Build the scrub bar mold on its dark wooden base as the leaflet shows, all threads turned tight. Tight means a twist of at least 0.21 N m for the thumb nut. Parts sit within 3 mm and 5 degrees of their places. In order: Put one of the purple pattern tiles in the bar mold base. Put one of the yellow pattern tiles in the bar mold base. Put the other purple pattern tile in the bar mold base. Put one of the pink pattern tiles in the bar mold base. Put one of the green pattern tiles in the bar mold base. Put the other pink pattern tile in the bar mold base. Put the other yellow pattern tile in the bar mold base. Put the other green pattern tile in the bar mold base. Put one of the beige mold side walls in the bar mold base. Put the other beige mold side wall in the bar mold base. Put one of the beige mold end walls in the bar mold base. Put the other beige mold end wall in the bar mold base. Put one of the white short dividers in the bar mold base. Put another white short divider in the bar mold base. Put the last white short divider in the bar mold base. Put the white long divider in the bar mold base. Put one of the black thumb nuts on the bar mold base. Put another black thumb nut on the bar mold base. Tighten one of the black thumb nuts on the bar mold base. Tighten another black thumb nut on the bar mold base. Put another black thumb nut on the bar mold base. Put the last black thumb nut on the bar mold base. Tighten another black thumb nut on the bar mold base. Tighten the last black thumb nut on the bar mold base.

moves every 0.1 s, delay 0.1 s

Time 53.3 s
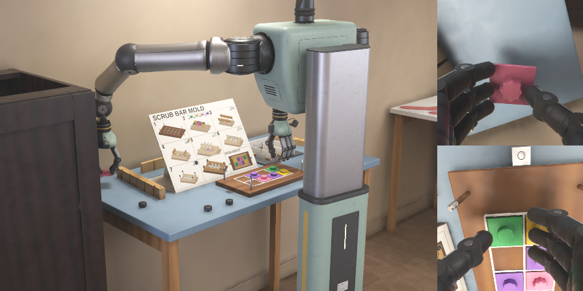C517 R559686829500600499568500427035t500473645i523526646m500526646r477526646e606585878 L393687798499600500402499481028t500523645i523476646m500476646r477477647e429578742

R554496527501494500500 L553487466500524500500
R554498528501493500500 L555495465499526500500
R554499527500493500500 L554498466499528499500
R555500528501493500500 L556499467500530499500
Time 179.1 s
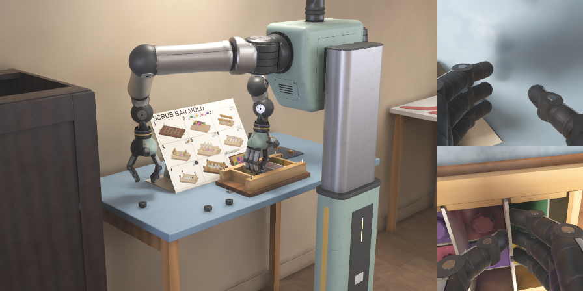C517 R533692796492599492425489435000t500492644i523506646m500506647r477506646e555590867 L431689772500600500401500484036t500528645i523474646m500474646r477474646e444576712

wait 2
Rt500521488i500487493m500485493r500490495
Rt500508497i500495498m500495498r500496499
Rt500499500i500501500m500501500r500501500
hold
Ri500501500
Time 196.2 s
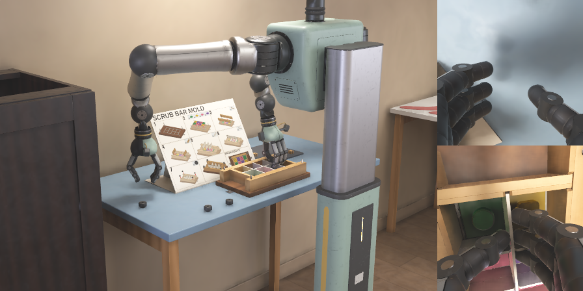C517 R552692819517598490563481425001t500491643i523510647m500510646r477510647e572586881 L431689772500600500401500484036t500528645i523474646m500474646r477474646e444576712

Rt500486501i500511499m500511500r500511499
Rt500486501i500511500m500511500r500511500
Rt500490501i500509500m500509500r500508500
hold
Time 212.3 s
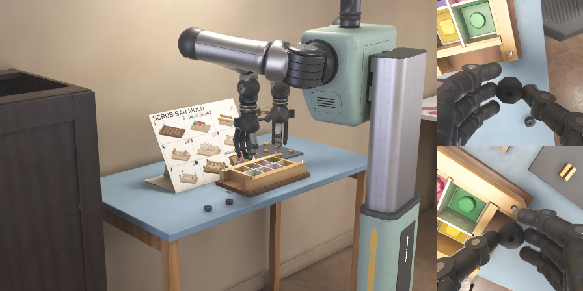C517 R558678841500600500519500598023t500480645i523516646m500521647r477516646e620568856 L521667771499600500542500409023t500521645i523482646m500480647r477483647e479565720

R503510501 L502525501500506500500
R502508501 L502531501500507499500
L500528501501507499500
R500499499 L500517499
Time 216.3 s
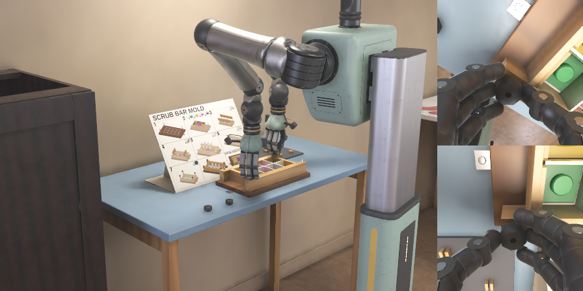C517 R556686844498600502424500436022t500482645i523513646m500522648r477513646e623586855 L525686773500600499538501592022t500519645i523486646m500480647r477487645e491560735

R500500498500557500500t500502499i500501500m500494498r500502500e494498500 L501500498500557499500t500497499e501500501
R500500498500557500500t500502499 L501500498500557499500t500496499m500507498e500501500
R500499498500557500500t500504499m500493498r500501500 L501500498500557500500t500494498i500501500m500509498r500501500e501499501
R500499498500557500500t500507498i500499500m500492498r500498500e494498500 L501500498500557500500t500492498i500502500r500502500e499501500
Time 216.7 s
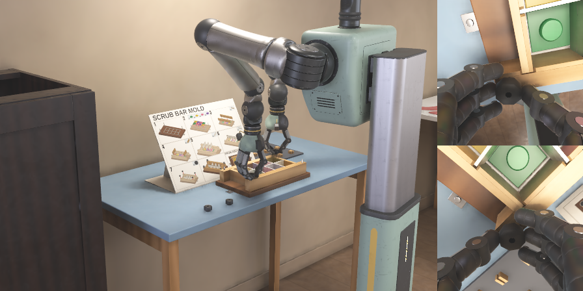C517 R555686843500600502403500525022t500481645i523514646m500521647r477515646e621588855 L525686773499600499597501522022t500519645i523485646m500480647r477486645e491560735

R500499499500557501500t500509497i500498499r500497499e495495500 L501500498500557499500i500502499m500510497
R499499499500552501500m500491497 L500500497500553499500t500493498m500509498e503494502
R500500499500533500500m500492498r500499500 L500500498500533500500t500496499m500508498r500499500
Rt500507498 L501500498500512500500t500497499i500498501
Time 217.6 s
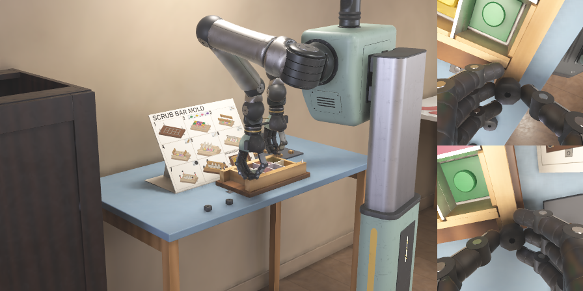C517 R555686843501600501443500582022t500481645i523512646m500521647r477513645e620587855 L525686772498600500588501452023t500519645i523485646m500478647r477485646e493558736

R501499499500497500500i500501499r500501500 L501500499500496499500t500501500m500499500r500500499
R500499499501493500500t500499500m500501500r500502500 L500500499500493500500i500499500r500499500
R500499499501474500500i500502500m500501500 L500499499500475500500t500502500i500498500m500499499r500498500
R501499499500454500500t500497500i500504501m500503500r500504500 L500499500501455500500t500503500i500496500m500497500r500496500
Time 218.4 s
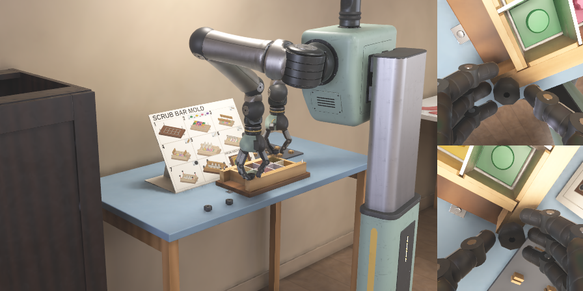C517 R555686844499600502400499504035t500473645i523521646m500527647r477522646e621584856 L525686773499600499591501541035t500525645i523478646m500472647r477478646e486569730

R501499500501443499500i500503501r500502500 L500499500500444501500m500503500r500498500
R500498500500443499500m500499500 L500499500500444501500m500502500
R500499499500443499500r500501500e495494500 L499499499500443500500r500499500
R499499499500443500500 L499499498500443500500
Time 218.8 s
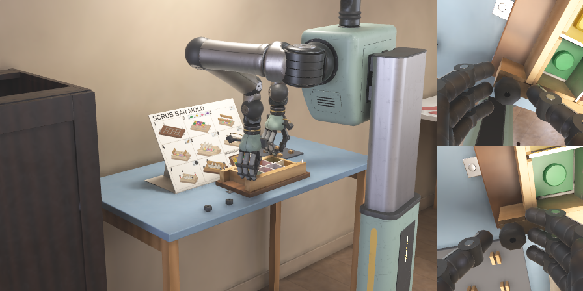C517 R555686844499600501431500427035t500473645i523525647m500526647r477524646e621581856 L525686773500600499531501595034t500527645i523476646m500474647r477476646e483576727

R499498499500443500500e496492500 L499500498500444501500e497510495
R500498499501442500500 L499500498500444501500
R499499499501442500500 L500499499500444501500e498510496
R500500498500443500500 L500499498500444500500
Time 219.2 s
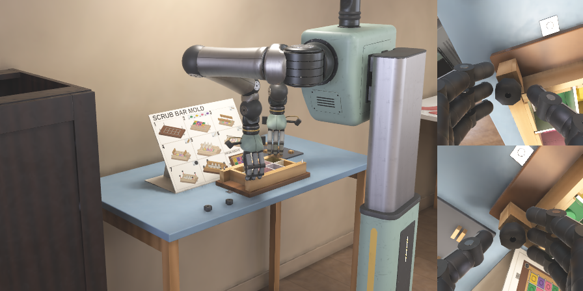C517 R555686844498600500499500400034t500473645i523525647m500525647r477525646e620579856 L524686773501600499459501591034t500527645i523476646m500474647r477475646e481580725

R499499498500443500500e492491500 L500499498500443500500
R499498498501442500500 L499499497500443500500e498509495
R499498498501443500500 L500499498500444501500e499503498
R500499498500443499500 L500499498500443501500e500496501
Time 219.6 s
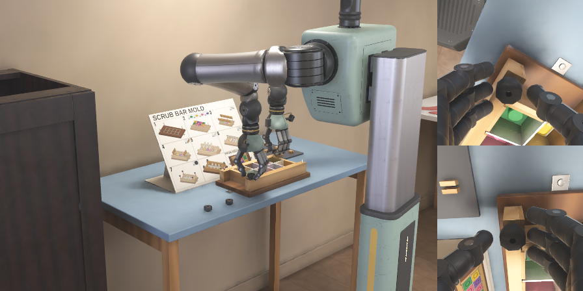C517 R554686844499600499575500434034t500473645i523525647m500525647r477525646e617575856 L524686773501600500405501530034t500527645i523476646m500474647r477475646e480585722

R500499498500444499500e492498499 L501499498500444500500
R500498498501442500500 L501499498500443500500e500499500
R500499498501443500500e495499499 L501500497500444500500e500498500
R500499497500443500500e497504500 L501499498500444500500e499499499
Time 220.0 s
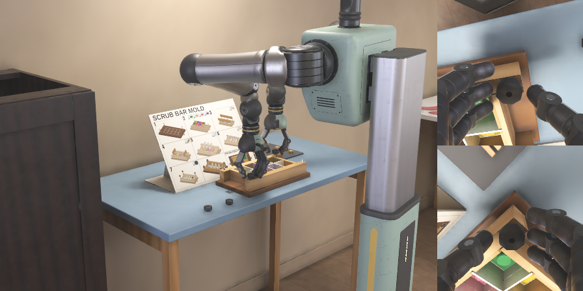C517 R554686844501600499597500524034t500473645i523525647m500525647r477525646e614572855 L524686772500600501421501439034t500527645i523476646m500474647r477475646e480584722

R502500497500443499500 L501499497500444500500e500500500
R501498498500443500500e495498499 L501499498500443501500e500503500
R500498498500443500500e498501500 L501499499500443501500e501499502
R501499498501447500500 L501499499500447500500e501499502
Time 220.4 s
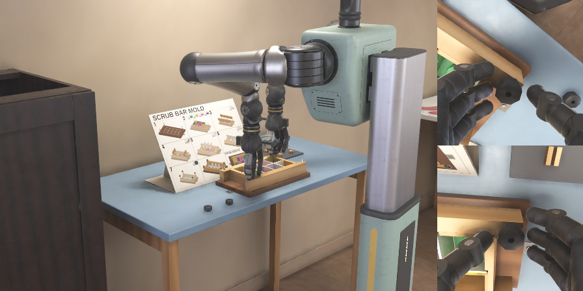C517 R554686843502600499555499583034t500473645i523525647m500525647r477525646e614572855 L524686772500600501482501402034t500527645i523476646m500474647r477475646e480584722

R501499498501466500500 L501499499500467500500
R500499498500487500500 L501500498500488500500
hold
R501499499
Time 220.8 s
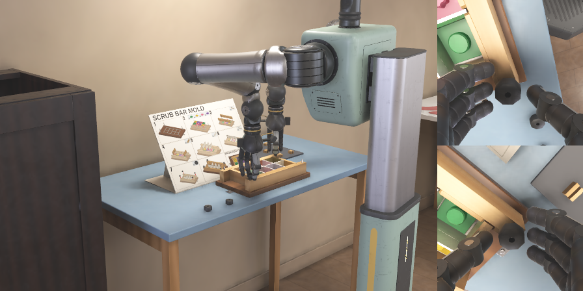C517 R555686843502600501507499600034t500473645i523525647m500525647r477525646e613572855 L525686772499600500532501405034t500527645i523476646m500474647r477475646e480584723

Rt500502500i500498500m500498500r500499500 Lt500498500i500501500m500502500r500501500
R501499499500502500500t500505500i500495500m500495500r500495500 L501499499500501500500t500495500i500505500m500506500r500504500
R500499498500503500500t500505500i500495500m500495500 L501499499500503500500t500495500
R500499498500503500500t500505500i500495500m500495500r500495500 L500499499501504500500t500495500i500505500m500506500r500504500
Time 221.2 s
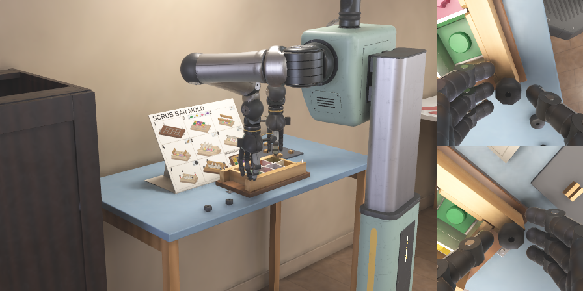C517 R555686843502600500508500600031t500475645i523523647m500524647r477523646e614572855 L525686772499600500531501405031t500525645i523477646m500476647r477477646e480584723

R500499499500504500500t500505500i500495500m500495500r500495500 L500499498501504500500t500495500i500504500m500501499r500504500
R500499499500504500500t500504499i500498499m500498499r500499500 L500499498500503500500i500503500r500504500
R500499498500503500500t500511496i500495498m500494498r500496498 L500500498500503500500t500491497i500504499m500507498r500504499
R501499498501503500500t500518492i500492497m500490496r500492497 L500500498500504500500t500482492i500508497m500513496r500508497
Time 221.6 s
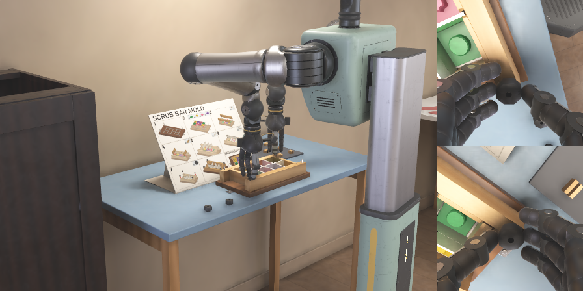C517 R555686843502600500514500599023t500479645i523517647m500520647r477518647e614572855 L525686772499600501526501404024t500520645i523482646m500478647r477481646e480584723

R500499498501507500500i500493497m500489496 L500499499500507500500t500479490i500510496m500515495r500509496e500495501
R500498500500526500500t500517493i500493498m500486496r500493498 L500499499500525500500t500483492i500506498m500514496r500505498
R500498501500546500500t500514494i500496499 L499499500500545500500t500485494m500516496r500503500
R500498501500555500500t500513495i500498500r500499500 L499499500500554500500t500487495r500500501e502485505
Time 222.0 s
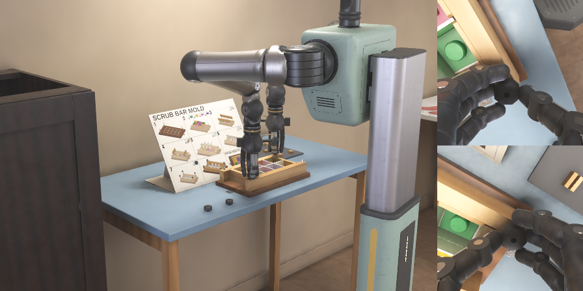C517 R554686843502600500540499592020t500484644i523509643m500522647r477510643e614574855 L525686772500600501499501400020t500516644i523491643m500478647r477490643e481581723

R500498501500557501500t500511496i500501501 L499499500500556500500t500488496i500499501m500515496r500499501
R501498501500556501500t500509497i500502501m500488497r500502501 L500499500500556500500t500490496i500498501m500512497r500498501
R501498501500557501500t500508497i500503501m500490497r500503501e504506501 L500499500500556500500t500491497i500497501m500511497r500497501e503486506
R501499500500557500500t500507497i500503501r500503501 L500499500500556499500t500493498i500497501m500510498r500497501
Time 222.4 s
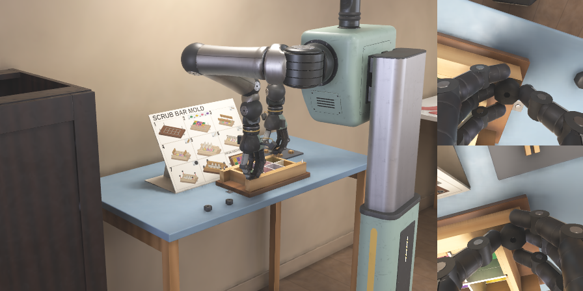C517 R554686843501600499595499531021t500483644i523509644m500521647r477510644e617578856 L524686772500600501425501433021t500517644i523490644m500478647r477489644e482575726

R501499500500557500500t500506498i500503501m500491498r500503501 L501499500500555499500t500495498i500497501m500509498r500497501e506483508
R502499500500557501500t500505498 L501500500500556500500
R502498500500556501500r500502501 L501500500500556500500t500495498i500498501m500508498r500498501
R502499499499557501500t500506498m500490497r500501500 L501500500500556500500t500495498m500509497e508486509
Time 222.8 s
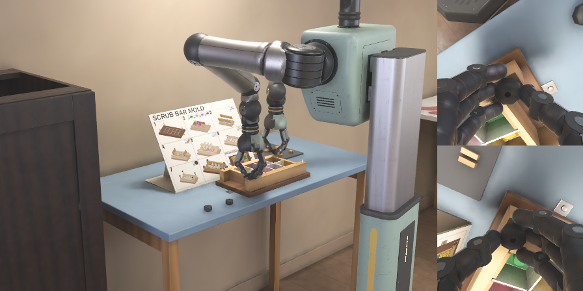C517 R554686844500600499591500459021t500482644i523512645m500522647r477512645e619581856 L524686772501600500400501499022t500518645i523487645m500479647r477486645e484569728

R501499499500557500500 L501500500500555500500t500494498m500509498r500499500
R501499499500556500500e501505500 L501500499500555500500e510485510
R501499499500557500500 L501500499500556499500
R501498499500557501500t500508497i500499500m500490497r500499500 L502500499500556499500t500492498i500501500m500510498r500501500e506492506
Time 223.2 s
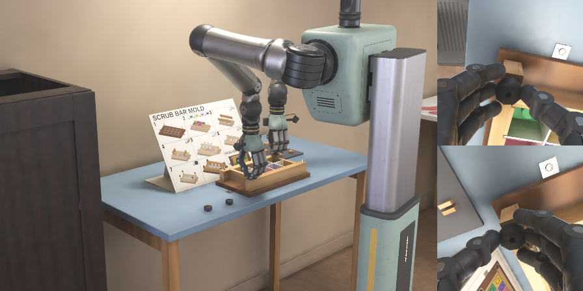C517 R555686844499600499530500405021t500482644i523512645m500521647r477513645e622584856 L524686773500600499432501573022t500519645i523486646m500479647r477485646e488563732

R501499499500557501500 L502500499501556499500
R501499498500557500500 L502500499501556499500t500492497e503499503
R501499498500557500500t500507498 L502500498500555500500t500493498m500509498e502500502
R501499498500557500500t500506498 L502500498500555500500t500495498i500499500m500508498r500499500e501503502
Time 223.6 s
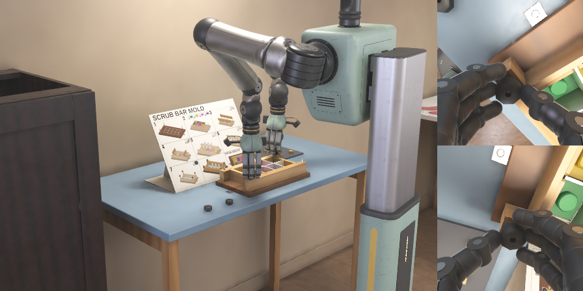C517 R555686844498600501448500415021t500482644i523511645m500521647r477513645e623587855 L524686773501600499509501600021t500518645i523487646m500479648r477486646e490560734

R501498498500557501500i500501500e496499500 L502500497500556500500t500496499i500498500r500498500e501501502
R500499498500556501500m500491497r500501500e494495500 L502500497500556499500t500497499m500507498e498504499
R500499498500557500500t500505499m500491498r500501501 L502500497500556499500
R500499498500557500500m500490498e494501499 L501500497501556499500t500496498m500508497e501500500
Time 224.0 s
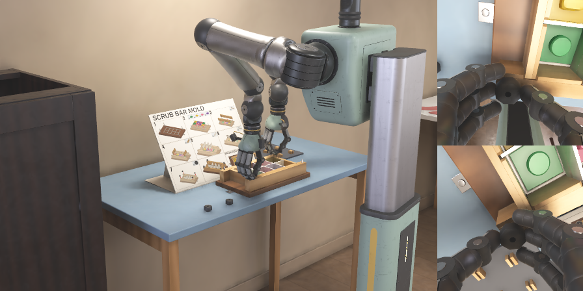C517 R555686844499600502402499482021t500482644i523512645m500521647r477512645e622587855 L525686773499600499579501561022t500519645i523486646m500479648r477484646e491560735

R500499498500556500500m500490497e494497500 L501500497501555500500t500494498i500501500m500509497r500501500e500500500
R500499498500557500500m500492498 L501500496500555500500t500493498m500510497
R500499499500553500500t500504499i500501501 L501500496500551500500t500491497i500502499m500511497r500502499
R500499499500533501500t500504499i500502501m500493498r500501500 L500500497500533500500
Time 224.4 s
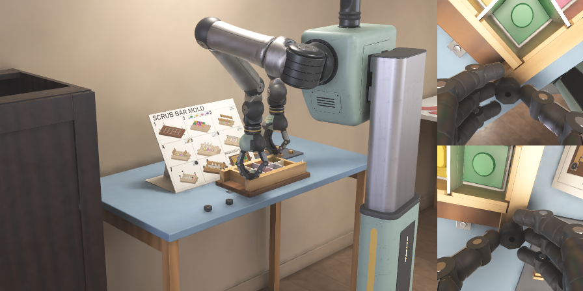C517 R555686843501600502428500570021t500481645i523512645m500521647r477514646e621588855 L525686773499600500596501473021t500518645i523486646m500479647r477485646e493557736

R500499499500512501500t500503499 L500500497500513500500t500493498m500510498
R500499499500502500500t500502499m500494498r500502500
Ri500501500 Lt500494498m500511497
Rt500502499m500496499 Lt500496499m500508498
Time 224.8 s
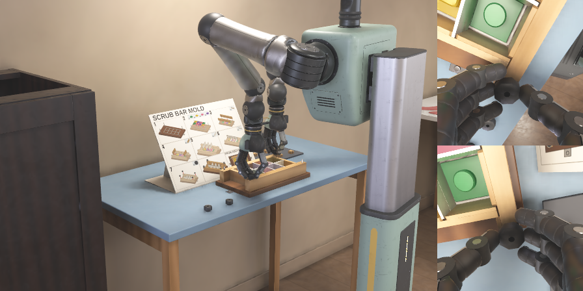C517 R555686843501600501444500583022t500480645i523514646m500520647r477514646e621588855 L525686773498600500589502454021t500517645i523487645m500478648r477486645e494556737

R501499499500498500500t500501500m500499500r500499500 L500500498500498499500t500499499m500503499
R501499498500497500500t500501500m500501500r500499500 L500500498500496500500t500501500m500499500
R501499498501497500500t500499500m500501500r500501500 L500500498500496500500i500499500r500499500
R501499499501493500500i500501500m500501500e496497500 L500500499500493500500t500501500i500498500m500499500r500498500
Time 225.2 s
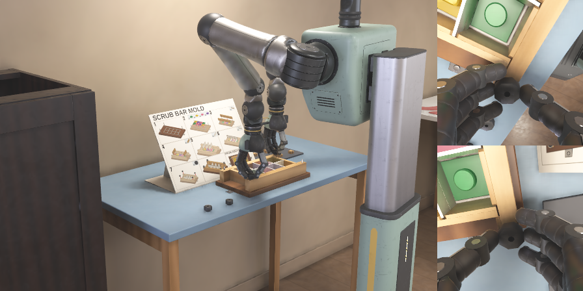C517 R555686843501600501442500581023t500480645i523514646m500521647r477515646e621588855 L525686772499600500590501457023t500518645i523487645m500477648r477486645e493556737

R501499499500474500500t500498500i500502500m500501500r500502500 L500499500500474500500t500501500m500499500
R500499499500454500500t500497500i500504500m500503500r500503500 L500499500500455500500t500503500i500496500m500497500r500496500
R501499499500445500500t500494500i500508501m500506500r500508501e500492501 L500499500500446500500t500507500i500492501m500495500r500493501
R500499499500443500500i500508501 L500499500500444501500t500507500i500491501m500497499r500493501
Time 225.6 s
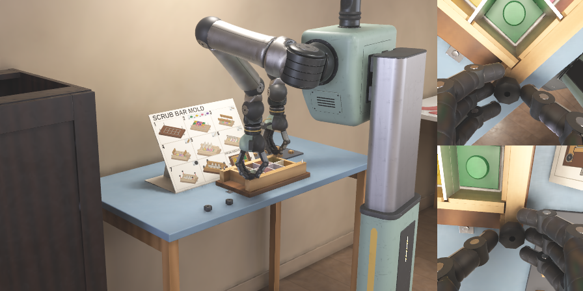C517 R555686843501600502416500555027t500478645i523516646m500523648r477517646e621587855 L525686773499600500600501492027t500520645i523485645m500475648r477484645e491559735

R500499499501443500500m500502499 L500499500500444501500i500493501m500500499r500494501e492514494
R501499500501443500500m500499499r500503500 L500500500500445500500i500496501m500502499
R501498500501442499500i500502500m500498499 L500500499500444500500r500498501
R500498500500443499500 L499499499500444501500
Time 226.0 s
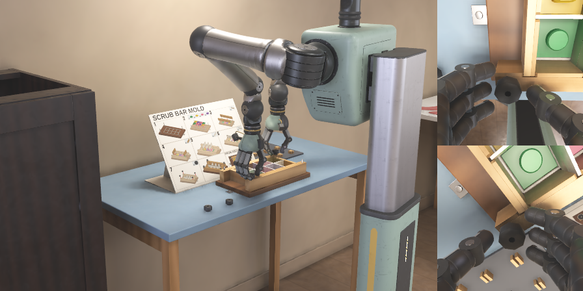C517 R555686844499600502404499473035t500473645i523524647m500527647r477524647e621584856 L525686773500600499573501568035t500526645i523477646m500473647r477476646e487566732

R499499499500443500500e495493500 L499499499500444501500i500499500
R499499499500442500500m500499500 L499499499500443500500
R499499499501443500500 L499499499500444500500e495512493
R500499499501444500500 L499499499500445501500
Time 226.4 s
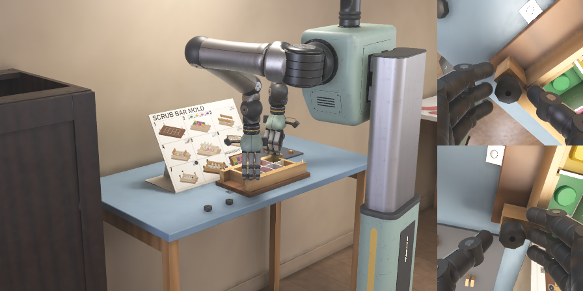C517 R555686844498600500458499409035t500473645i523525647m500526646r477525647e621581856 L524686773501600499497501600035t500527645i523475646m500474647r477475647e483573728

R499499499500444500500 L500499499500445501500
R500499499500443499500e492492499 L500500498500444500500e497511496
R499499499501443500500 L500500498500444500500e495515491
R499499498501442500500 L500499497500444500500
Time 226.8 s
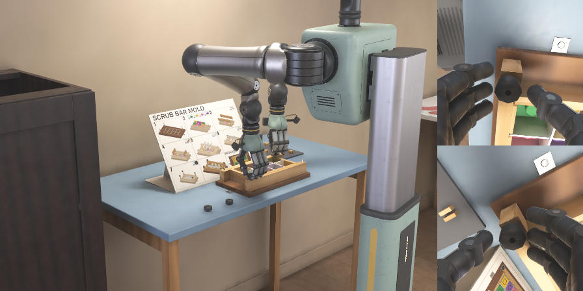C517 R555686844499600499540499408034t500473645i523525647m500525646r477525647e619578856 L524686773501600500424501565035t500527645i523475646m500474647r477475647e481578725

R500499497500443500500 L500499497500444500500
R499498497500443500500 L500499498500444501500e499509497
R500499498501443500500e489490498 L500500498500445501500e501499502
R500499498501443500500e493497499 L501499498500444500500
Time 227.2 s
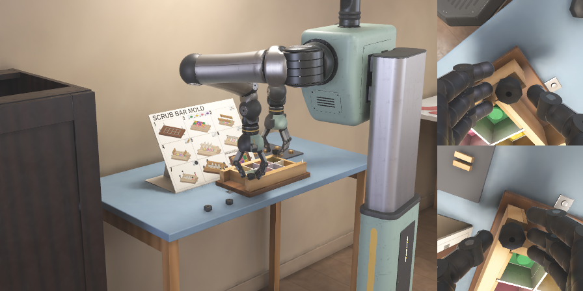C517 R554686844500600498595500470034t500473645i523525647m500525646r477525647e616574856 L524686772501600501401501487035t500527645i523475646m500474647r477475647e480585722

R500499498500443500500 L501499498500444500500e499498499
R501499498500443499500e494499499 L501500497500444500500e500499500
R500498498501443500500e496502499 L501499498500444500500e501497502
R502500497501443500500 L501500498500444500500e501499502
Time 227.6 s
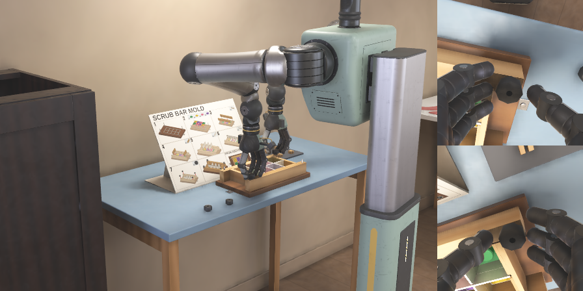C517 R554686844501600498585500553034t500473645i523525647m500525646r477525647e614572855 L524686772500600501443501418035t500527645i523475646m500474647r477475647e480584722

R501499498500443500500 L501499499500444500500
R501498498500447500500 L502499499500448500500
R501499498500467500500 L501500498500467500500e500506499
R500499498501488500500 L500499498500488500500
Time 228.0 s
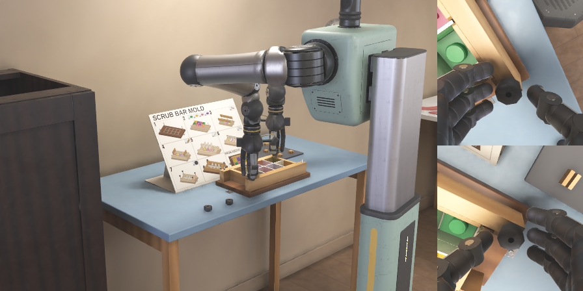C517 R555686843502600500519500598034t500473645i523525647m500525646r477525647e613571855 L525686772500600501521501402035t500527645i523475646m500474647r477475647e480586722

hold
hold
R501499499500502500500t500503499i500498500m500499500r500498500 L501500499500502500500t500498500i500501500m500502500r500502500
R501499499500503500500t500506499i500495500m500496500r500495500 L500500499500503500500t500495500i500504500m500505500r500505500
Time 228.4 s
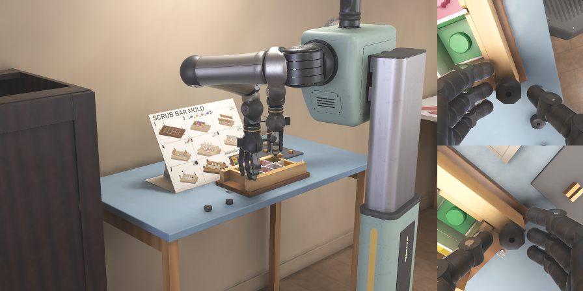C517 R555686843502600501508499600034t500473645i523525647m500525646r477525647e612570855 L525686772499600501531501405035t500527645i523475646m500474647r477475647e480586722

R500499499500504500500t500506500i500495500m500496500 L500499498500504500500m500505500
R500499499500504500500t500505500i500495500m500496500r500495500 L500499498500504500500t500495500i500504500m500505500r500505500
R500499498500503500500t500505500i500495500m500496500r500495500 L500499498500503500500t500495500i500504500m500505500r500504500
R500498498500503500500m500496500 L500499499500503500500i500504500m500500499r500503500
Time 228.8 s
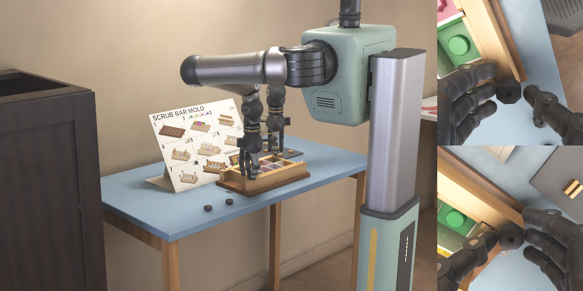C517 R555686843502600500514499599024t500479645i523519647m500521646r477519647e613571855 L525686772499600501526501403025t500522645i523479646m500479647r477481647e480586722

R500498498500504500500t500505498i500498499m500498499r500498499 L501500498500504500500t500496499i500501500m500503499
R500499499500507500500t500514495i500494498m500493498r500495498 L501500498501507500500t500486494i500505498m500509497r500506497
R500499499500525500500t500520491i500491497m500488496r500491497 L500499499501525500500t500478490i500509497m500514496r500511496
R500499500500545500500t500517493i500493498r500494498 L499499499500544500500t500481491r500509497
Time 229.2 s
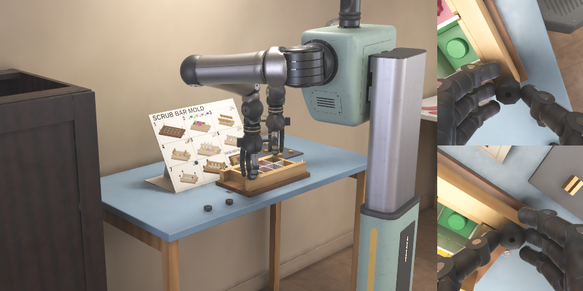C517 R555686843502600500524500597021t500482644i523514645m500521647r477514645e613572855 L525686772500600501515501401022t500518644i523484645m500478647r477486645e480585722

R500499501500556500500t500515494m500487496r500495499 L499499500500554500500t500483492i500506498m500516495r500506498e501486504
R501498501500557500500t500511496i500499500m500489497r500499500 L500499501500556500500t500485494r500502500
R501499501500557500500t500508497i500502501m500490498r500502501 L500499501500556500500t500488495i500500501m500514496r500500501
R501499501500557500500t500506498i500503501m500492498r500503501e505507501 L501499501500556500500t500490496i500498501m500513497r500498501e504484506
